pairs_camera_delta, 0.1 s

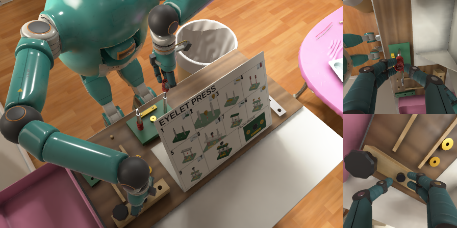R -85 249 795, -1 51 86, 28 -83 49, 30, tips 0 -24 145, 12 24 147, -12 23 147. L -19 -102 834, 0 50 87, 45 77 -45, 13, tips 0 16 145, 12 -14 146, -12 -13 147. Base. Camera 900, 1 -51 -86

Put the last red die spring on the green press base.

R: position x=+0 y=+0 z=+0 grip=+1 thumb thumb_x=+0 thumb_y=-1 thumb_z=+0 index index_x=+0 index_y=+0 index_z=+0 middle middle_x=+0 middle_y=+1 middle_z=+0 | L: position x=-1 y=+3 z=+5 rotation rx=-0.3 ry=-0.1 rz=+0.1 grip=-12 thumb thumb_x=+0 thumb_y=-10 thumb_z=-4 index index_x=+0 index_y=+7 index_z=-3 middle middle_x=+0 middle_y=+8 middle_z=-3
